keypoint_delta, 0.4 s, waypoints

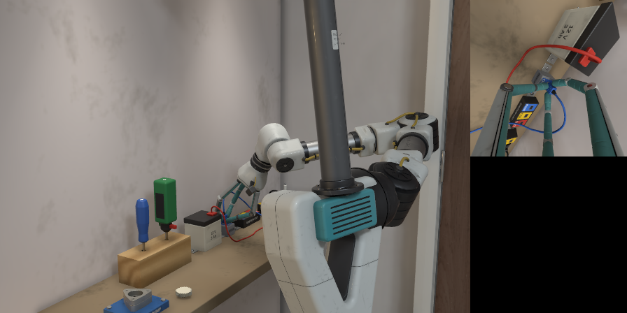R -34 541 1606, -46 83 31, -71 -55 44, 14, tips 0 -7 196, 15 7 198, -16 7 198. Base. Camera 590, 0 22 98, 100 2 0

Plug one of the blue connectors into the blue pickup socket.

R488486508517509488521520486t500499500i499500500m500500500 B500500500
